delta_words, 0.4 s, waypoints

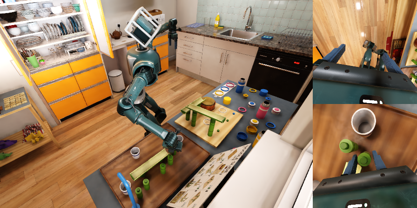R 58 846 604, 12 92 36, 95 0 -30, 44. L 130 508 1552, 1 100 0, 37 -1 -93, 110. Base. Camera 896, -4 62 79, 100 6 0

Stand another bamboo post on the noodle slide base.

R right 0 close 20 L right 0 tipaway 0 B500500500
